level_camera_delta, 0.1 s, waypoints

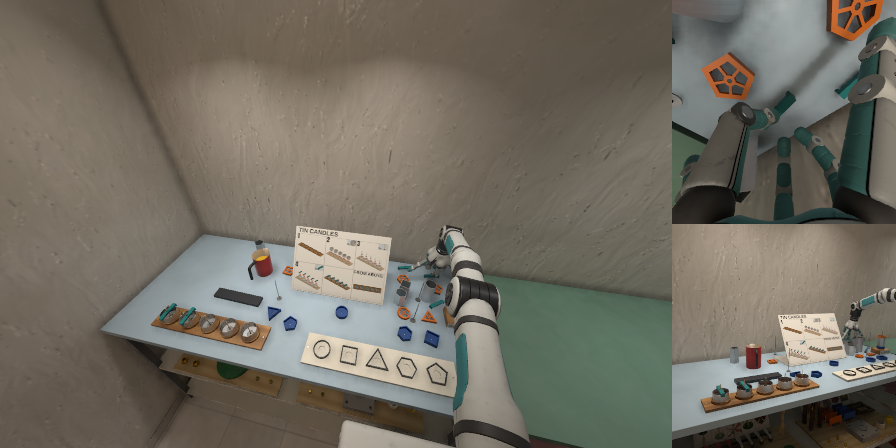R 465 814 739, 1 99 17, 21 -17 96, 28, tips 0 -22 147, 112 -36 130, 13 18 147, -13 18 147, -112 -36 129. Base. Camera 1709, 0 59 81, 100 0 0

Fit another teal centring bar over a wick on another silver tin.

R501517499500500500500t500500500i500500500m500500500r500500500l501500501 B500500500
